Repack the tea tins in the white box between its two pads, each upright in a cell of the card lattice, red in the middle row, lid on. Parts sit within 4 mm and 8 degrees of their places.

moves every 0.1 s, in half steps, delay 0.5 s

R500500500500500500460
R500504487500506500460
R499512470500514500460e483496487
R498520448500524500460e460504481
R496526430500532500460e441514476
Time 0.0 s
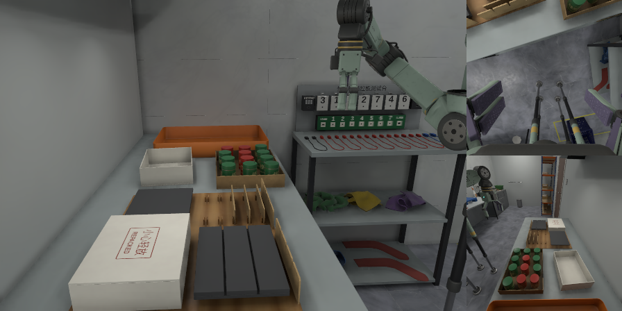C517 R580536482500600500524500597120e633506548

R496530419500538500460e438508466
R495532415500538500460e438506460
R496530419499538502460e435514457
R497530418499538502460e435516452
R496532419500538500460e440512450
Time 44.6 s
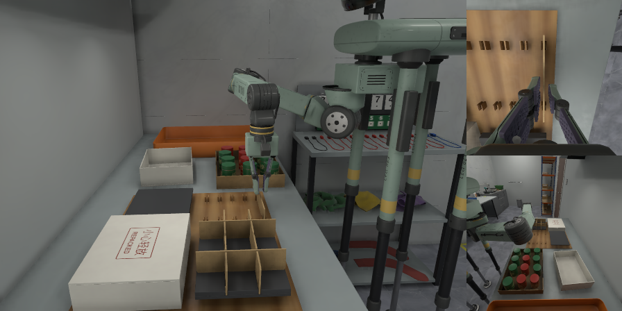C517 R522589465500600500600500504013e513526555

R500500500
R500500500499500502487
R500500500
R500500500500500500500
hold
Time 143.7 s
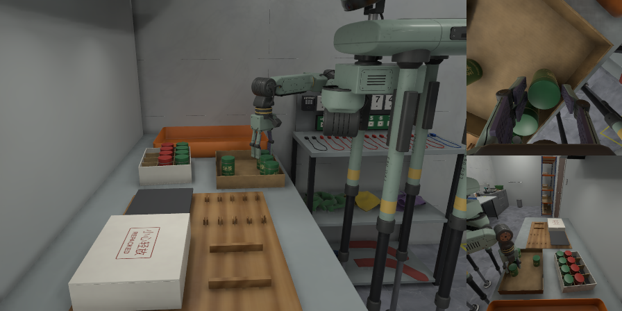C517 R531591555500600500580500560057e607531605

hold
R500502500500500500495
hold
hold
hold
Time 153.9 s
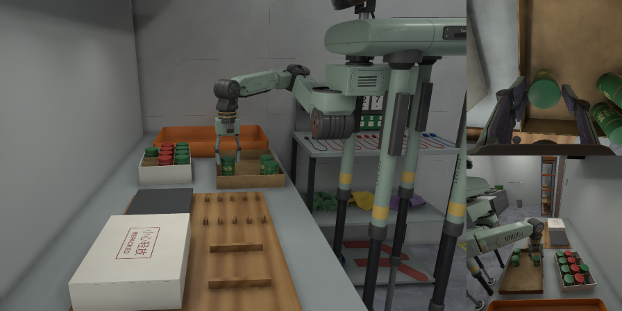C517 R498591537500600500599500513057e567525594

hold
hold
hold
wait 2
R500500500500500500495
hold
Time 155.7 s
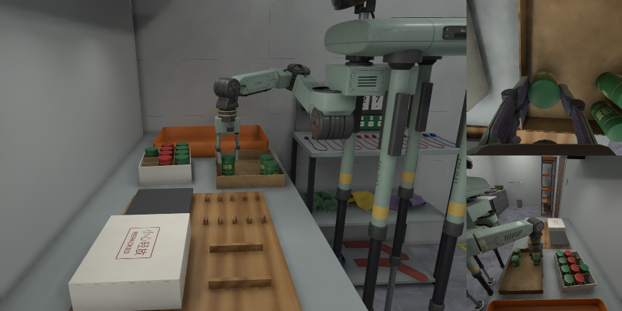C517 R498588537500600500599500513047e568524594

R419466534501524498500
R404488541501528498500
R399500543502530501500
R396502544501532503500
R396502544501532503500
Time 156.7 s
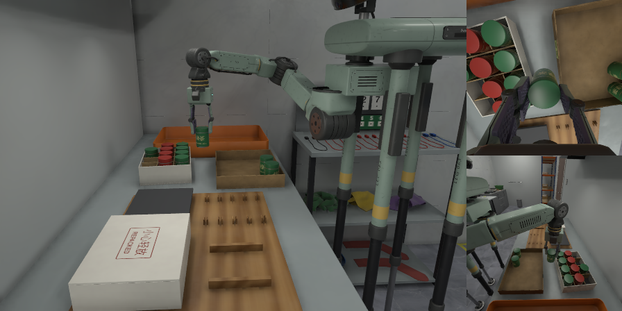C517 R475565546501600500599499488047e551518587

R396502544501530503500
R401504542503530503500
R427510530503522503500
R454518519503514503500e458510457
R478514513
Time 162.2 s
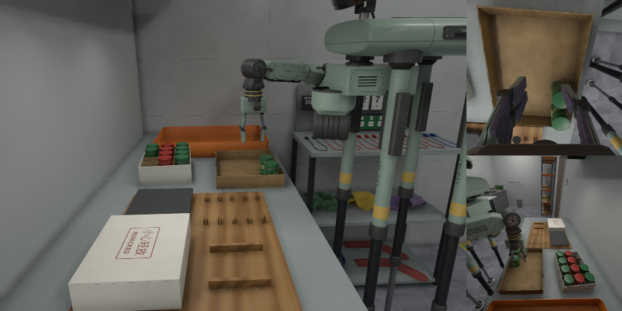C517 R522575551499600501599501512057e600525593

R501500498 B483520500
B478526499
B478527499
B483521499
B491511500
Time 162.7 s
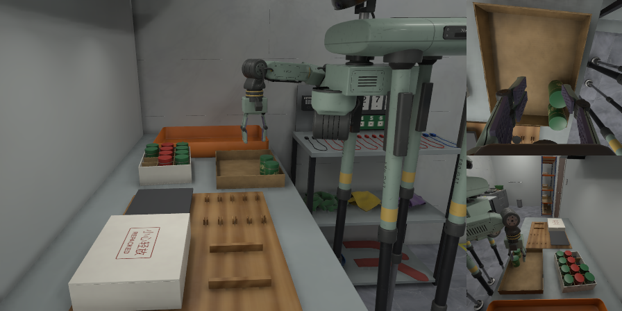C517 R523575550500600500599500513057e601526593

hold
hold
hold
hold
hold
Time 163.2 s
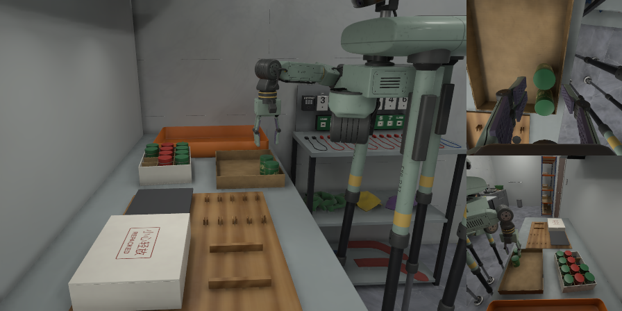C517 R533575538500600501599500513057e611526582

hold
R500520500
R500542500
R499556502
R499558502
R500554500
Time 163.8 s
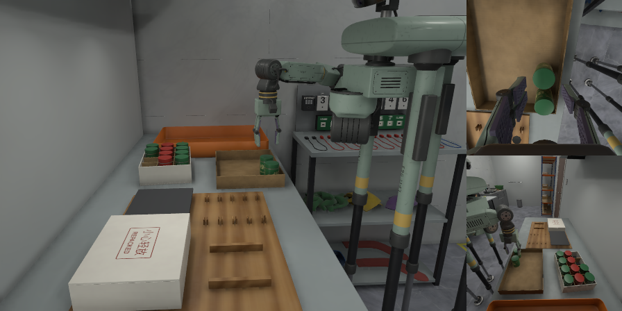C517 R533575539500600500599500513057e611526582

R501542498
R501522498
hold
R499500502
R499500502500500500486
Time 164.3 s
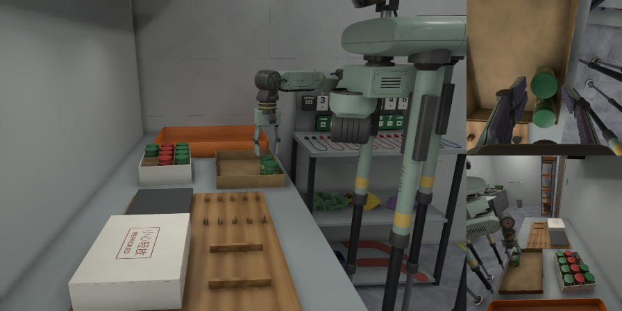C517 R533585539500600500599500513057e611531583

hold
hold
hold
hold
hold
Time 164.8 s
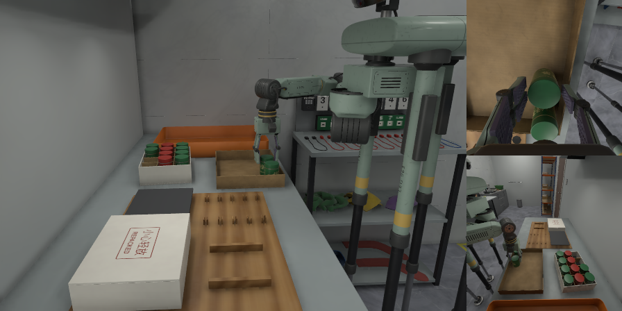C517 R533591539500600500599500513057e611533584

R500500500500500500495
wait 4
R500488500
R500474500
R500454500
R500438500
R501426498
R496420500
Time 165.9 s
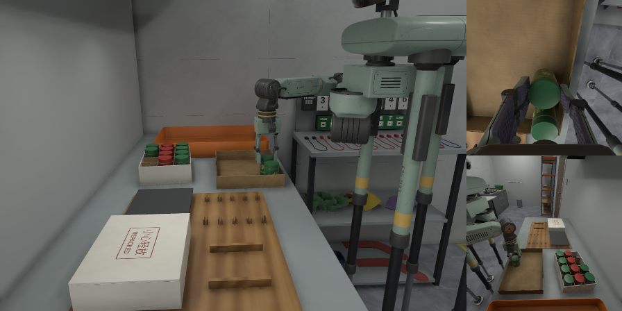C517 R533591539500600500599500513047e611533584

R470428501500494500500e468460494
R438440500498488499500e436462500
R411464499498480499500e407474504
R396488500500478500500e396488504
R389500501501476503500e391496500
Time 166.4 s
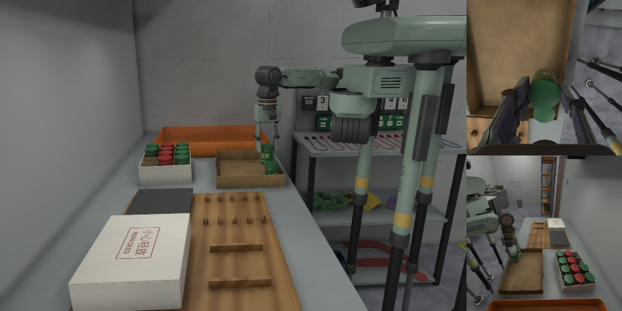C517 R533578539500600500599500513047e611528582

R387502501501476503500e395500495
R387500501501476503500
R386500502501476503500
R386500502501476503500
R387502501501476503500
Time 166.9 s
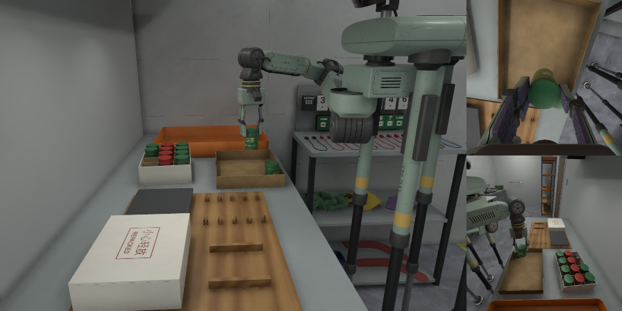C517 R516565539501600499597499525047e593520582

R389502501501476503500
R387502501501476503500
R386500502501476503500
R384500502500476504500
R389502501500476504500
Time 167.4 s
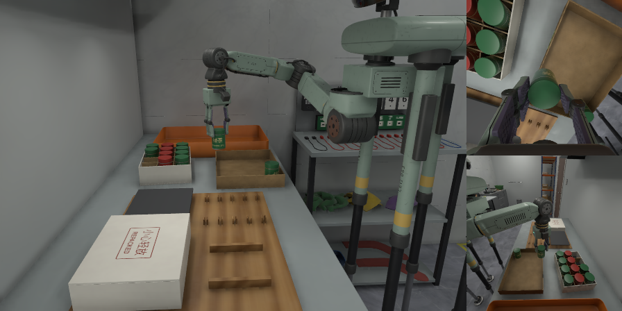C517 R486565539501600499589499545047e565521578

R389502501503476503500
R387502501503476503500
R395502501501478503500
R418510503501482503500
R446518501503488503500
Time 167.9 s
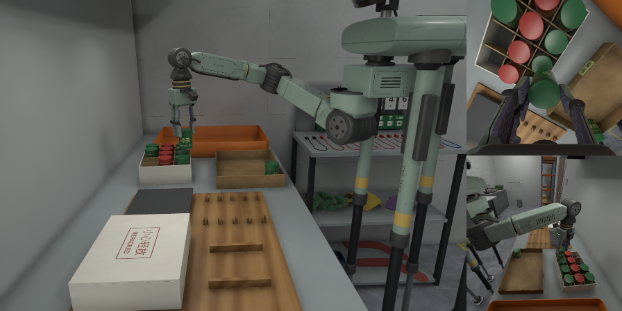C517 R460565539502600499579499562047e540524566

R471516502
hold
hold
hold
hold
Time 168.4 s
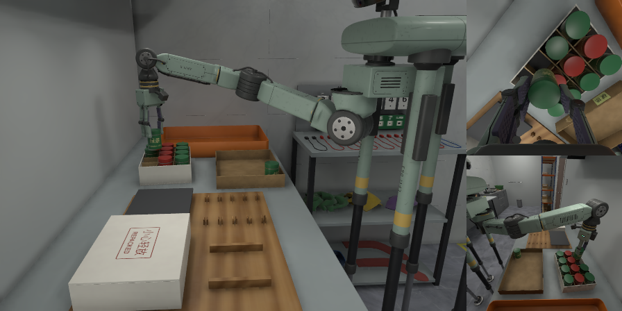C517 R431566539501600498564500577047e517527543

hold
R499500502
hold
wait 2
R498518499
R498536499500498500500
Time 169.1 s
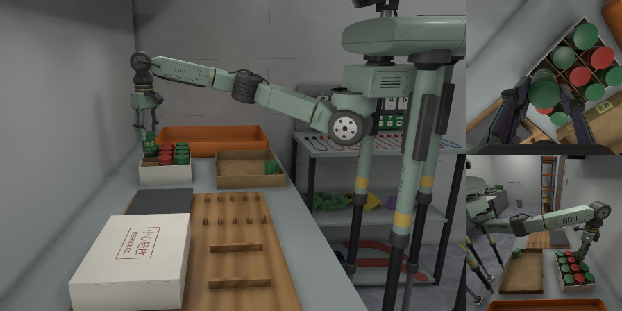C517 R427568539500600500562500579047e515528539

R499552502
R499558502
R500560500
R500554500
R500542500
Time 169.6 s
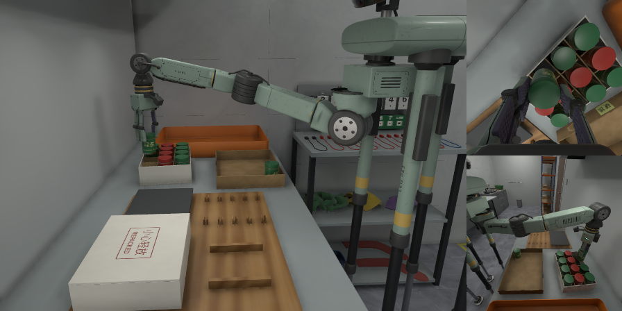C517 R427570539500600500561500579047e515529539

R500526500
R500512500
hold
hold
R500502500500500500510
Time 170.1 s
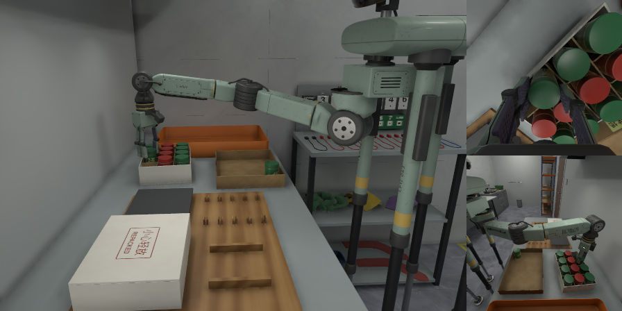C517 R427584539500600500561500579047e516536544

hold
R500500500
hold
R500484500
R500460500
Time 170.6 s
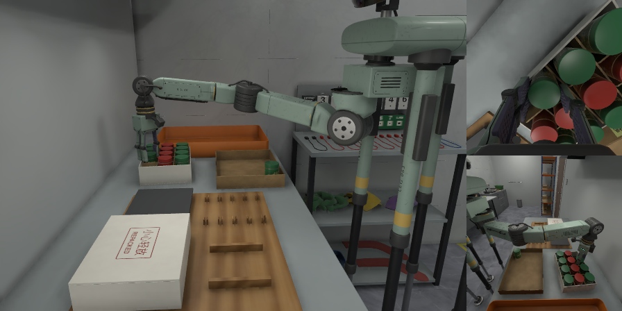C517 R427587539500600500561500579047e516537545

R518442498
R549440499
R580458502
R599482503
R611496501
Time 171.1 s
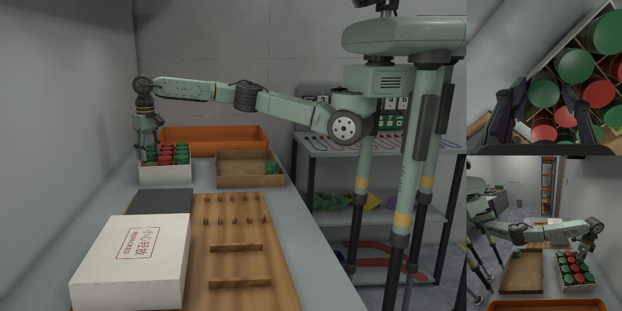C517 R427585539500600500561500579057e516537545

R613500501
R614502502
R615502500
R615502500
R615502500
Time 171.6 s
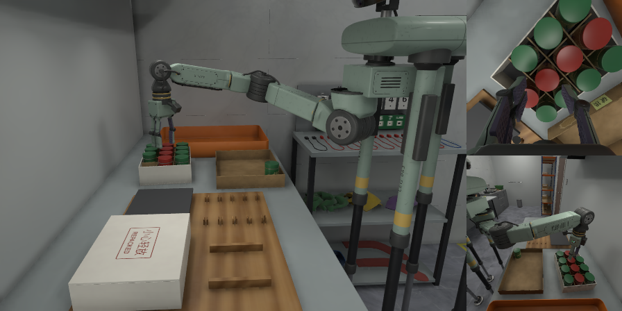C517 R444575539499600501561500579057e528530558

R615502500
R613500499500502496500e594492529
R613502499
R615502500
R615500500
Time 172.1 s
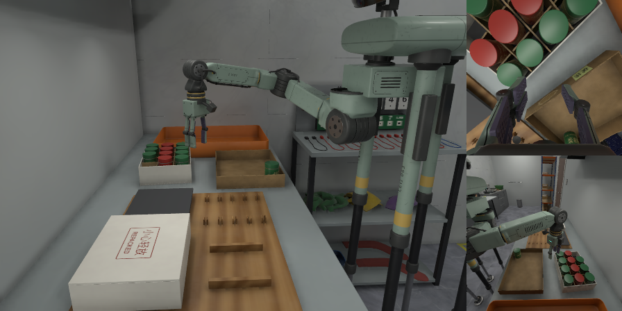C517 R474575540498600501561501579057e553529576

R613500499
R615502500
R611500501e615496494
R598500500e613478482
R577500499e586484481
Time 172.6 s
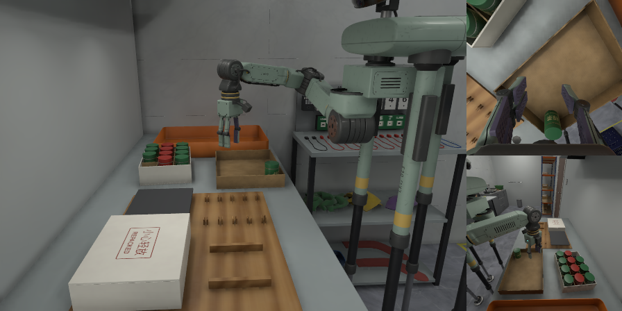C517 R503575540499600501562500579057e578528584

R545502500
R519502501
hold
R500500500498500499500
hold
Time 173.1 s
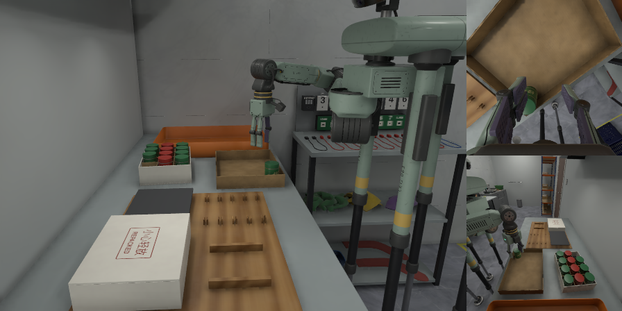C517 R530575540499600501562500579057e607528583

hold
B500502500
B500510501
R501500498 B500520501
B500528501
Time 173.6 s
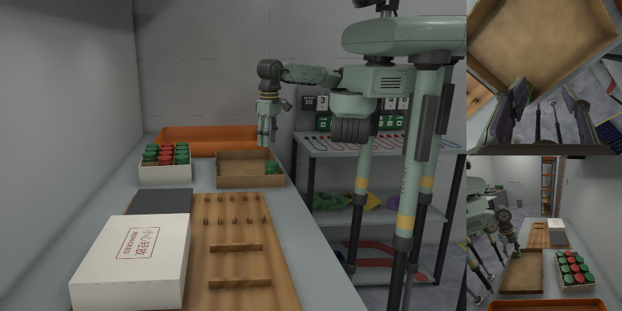C517 R534575540500600500562500579057e613529582

B499532501
B499532502
B499527502
B500519501
hold
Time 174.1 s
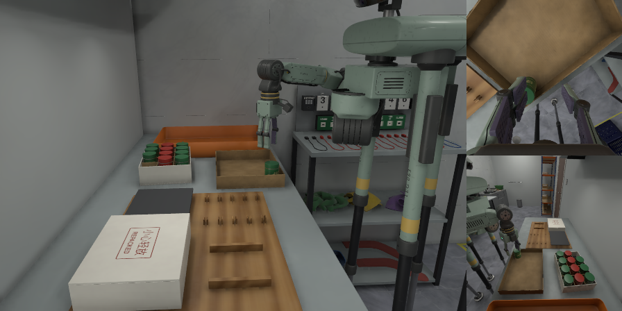C517 R535575534500600500561500579057e613529578

hold
hold
R501520503 B500501500
R501540503
R501556503
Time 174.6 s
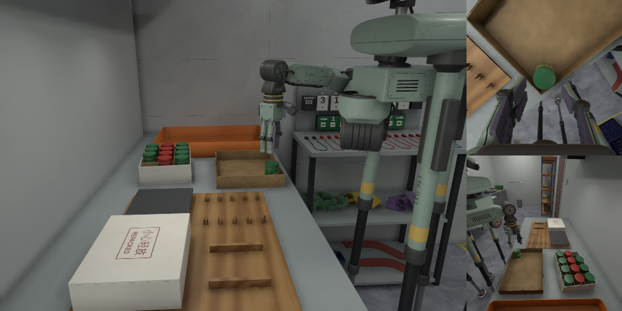C517 R535575520500600500561500579057e614529563

R500560504
R501554503
R500540500
R500522500
R500508500
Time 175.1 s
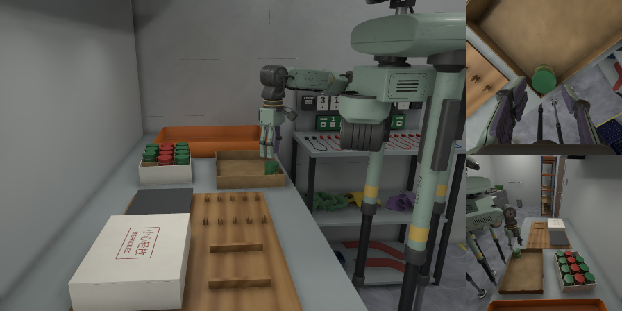C517 R535580521500600500561500579057e614531563

hold
R500500500500500500486
hold
hold
hold
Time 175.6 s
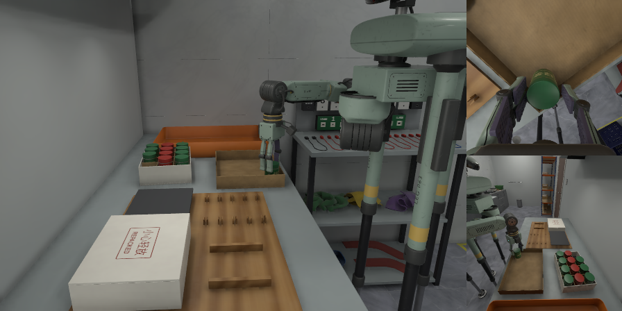C517 R536591521500600500561500579057e614537565

hold
hold
R500500500500500500495
hold
hold
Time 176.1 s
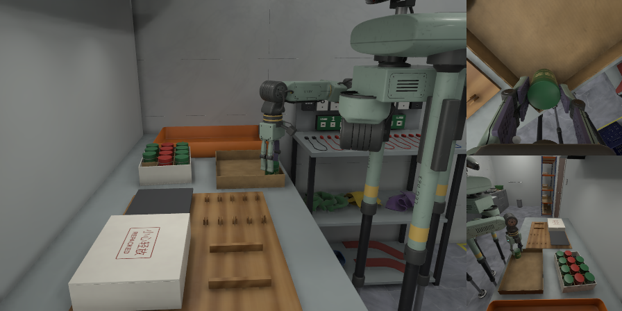C517 R536591521500600500561500579047e614537565

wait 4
R503500499
hold
hold
hold
R500488500
R500474500
R500454500
R498438499e498466493
R497426501e497458490
R496422500
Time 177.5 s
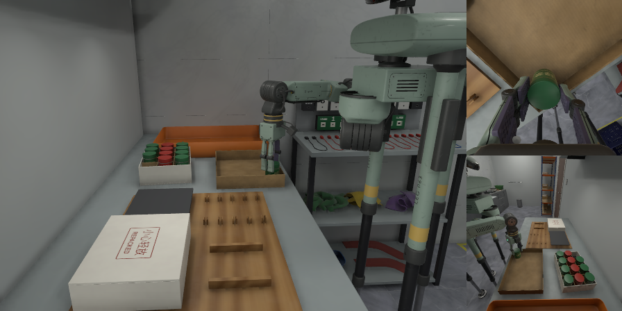C517 R536591521500600500561500579047e615537565

R470428501
R437442502
R409466504
R394488505e400470499
R387498505
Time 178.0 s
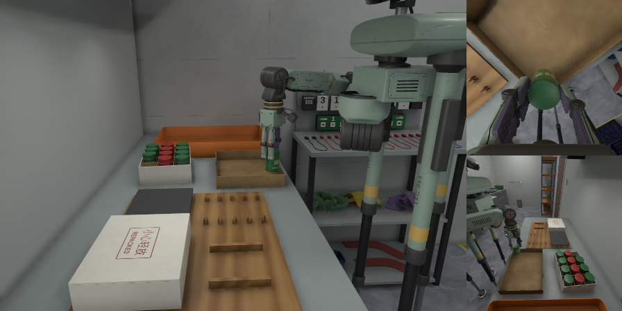C517 R536578521500600500561500579047e615530563

R385500504
R387500505
R387502505
R385502506
R385502506
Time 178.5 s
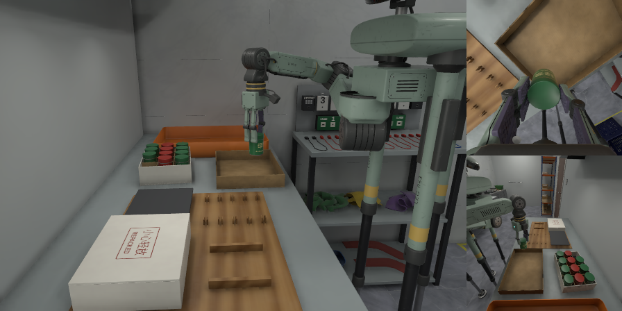C517 R519566522501600499561500579047e597521563

R383500505e406500467
R387500505e410502462
R386500507e408504455
R387502505
R385502506
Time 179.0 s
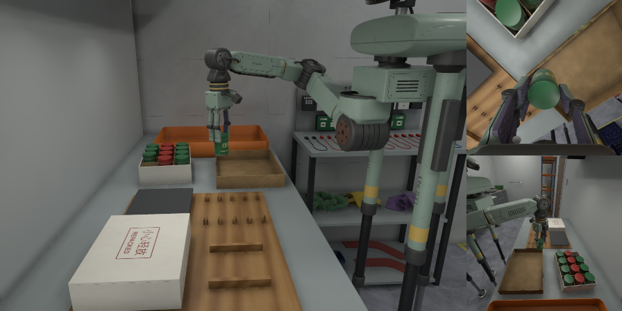C517 R489566523501600499561500579047e570520559

R385502506
R391502506
R394502505
R418510503
R444518502
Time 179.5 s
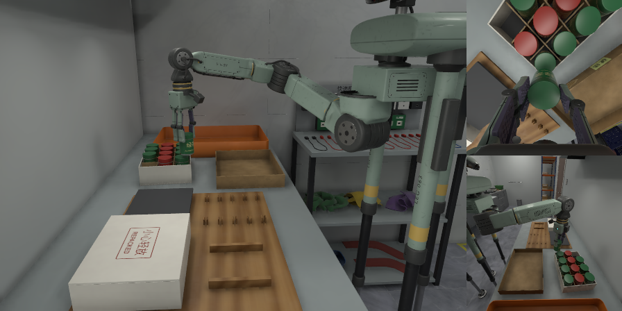C517 R460565524501600499561500579047e544521548

R471516504
R489506502501500503500
R499502504
hold
hold
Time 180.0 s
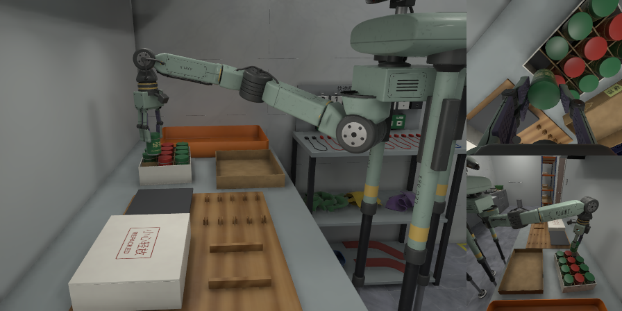C517 R433566524502600499561500579047e520526525

hold
R498516499
R498536499
R497554501
R499560502
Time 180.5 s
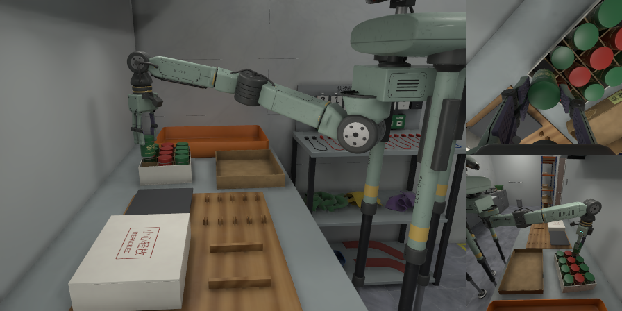C517 R429568525500600500561500579047e517527521

R500558500
R500554500
R500540500
R500526500
R500512500
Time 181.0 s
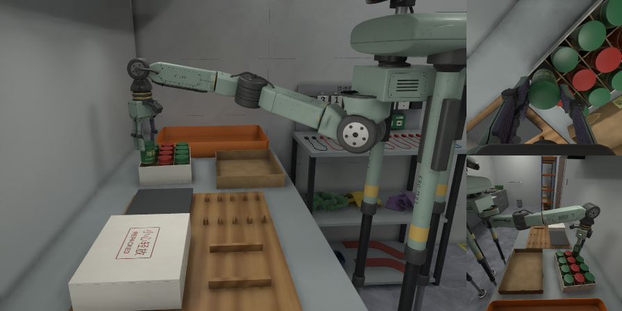C517 R429575525500600500561500579047e517530523

hold
R500500500
hold
R500500500500500500510
hold
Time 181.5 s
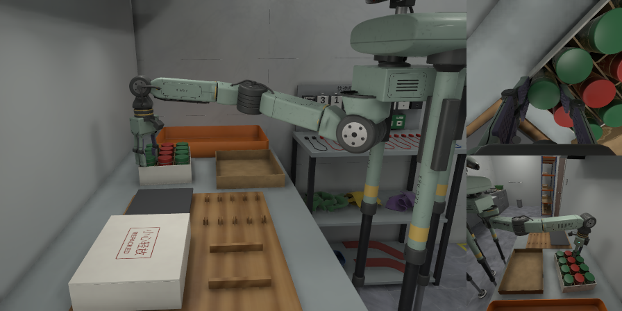C517 R429587525500600500561500579047e518536527

hold
hold
R500496500
R500474500
R502448494500500500483
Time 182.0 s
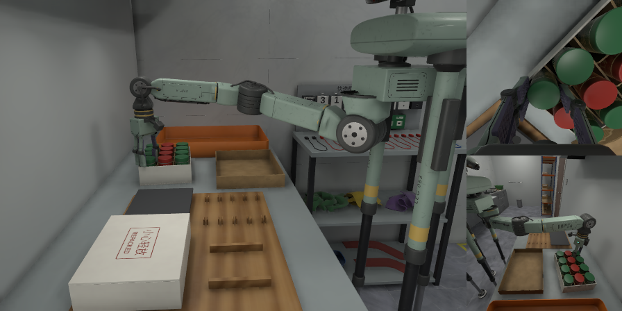C517 R429587525500600500561500579052e519536527

R507438469500496500500
R514446439500490500500
R521470416500486500500
R526488401501484498500
R526500395501482498500
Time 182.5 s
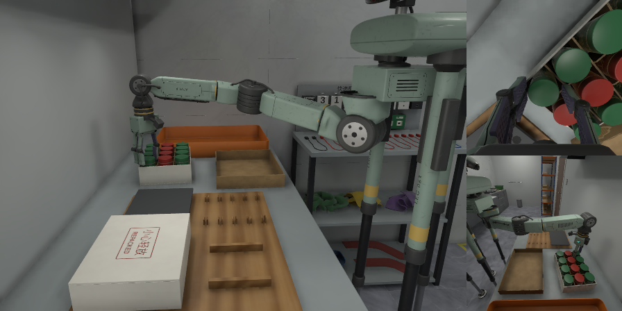C517 R429584525500600500561500579057e519535527

R527500393500482500500
R526500396498484499500
R526500396498484499500
R525502392498482499500
R527502393500482500500
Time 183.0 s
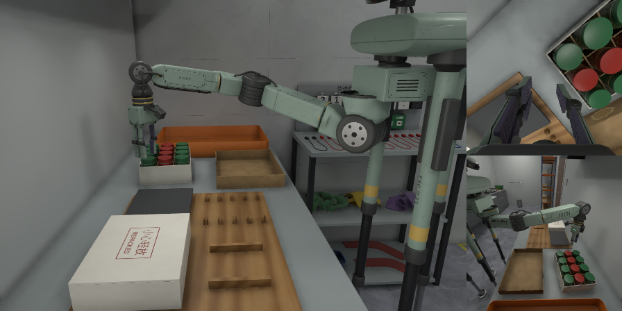C517 R433575509500600500554500584040e520529527

R526500395500482500500
R526500396498484499500
R527500393498482499500
R527500393500482500500
R525498394500482500500
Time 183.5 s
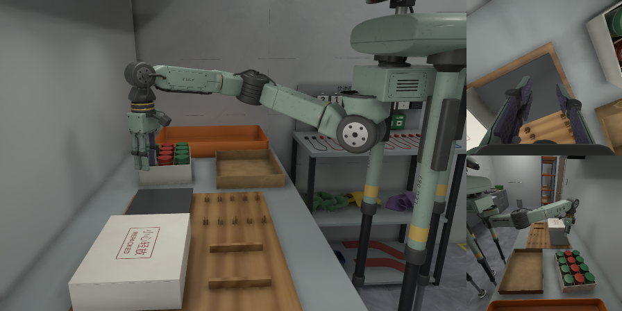C517 R441575478500600500538500592040e519527524

R525500394498484499500
R526500396498484499500
R526500395500482500500
R526500396500482500500
R526500395500482500500
